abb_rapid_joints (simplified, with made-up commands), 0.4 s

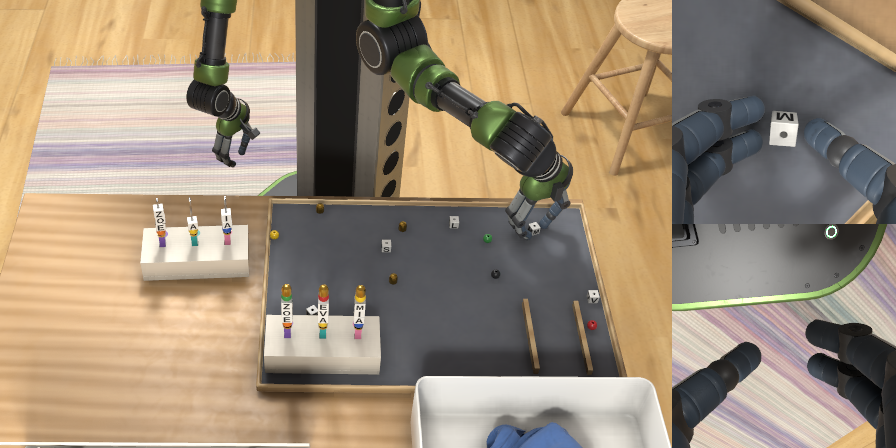R joints -20 -12 37 14 -64 10, 73 -199 506, 0 -1 -100, 100 0 0, 27, tips 0 -23 145, 12 22 147, -12 22 147. L joints 73 -3 102 -39 -90 -105, 121 599 846, -1 0 -100, -88 47 0, 24, tips 0 21 145, 12 -20 146, -12 -20 147. Torso joints 684. Base. Camera 1283 1043 2102, -54 -42 -73, -63 78 2
T_ROB_R: MoveAbsJ [-20.4,-12.2,37.0,14.0,-63.6,9.6], v10, fine, tool0;
T_ROB_R: g_MoveTo 27.4;
T_ROB_R: Set_thumb [0.0,-22.9,145.5];
T_ROB_R: Set_index [11.5,21.6,146.7];
T_ROB_R: Set_middle [-11.5,21.6,146.7];
T_ROB_L: MoveAbsJ [73.1,-3.3,102.3,-39.3,-89.8,-104.6], v10, fine, tool0;
T_ROB_L: g_MoveTo 24.3;
T_ROB_L: Set_thumb [0.0,21.1,145.1];
T_ROB_L: Set_index [11.5,-20.3,146.5];
T_ROB_L: Set_middle [-11.5,-20.2,146.5];
Set_torso [683.6];
Set_base [0.0,0.0,0.0];

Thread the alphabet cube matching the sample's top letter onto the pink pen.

T_ROB_R: g_MoveTo 27.2;
T_ROB_R: Set_thumb [0.0,-23.1,145.6];
T_ROB_R: Set_index [11.5,21.2,147.1];
T_ROB_R: Set_middle [-11.5,21.2,147.1];
T_ROB_L: MoveAbsJ [73.1,-3.3,102.3,-39.3,-89.8,-104.7], v10, fine, tool0;
T_ROB_L: g_MoveTo 12.6;
T_ROB_L: Set_thumb [0.0,15.1,145.1];
T_ROB_L: Set_index [11.5,-12.8,146.5];
T_ROB_L: Set_middle [-11.5,-12.7,146.6];
Set_base [-0.1,-0.2,0.0];
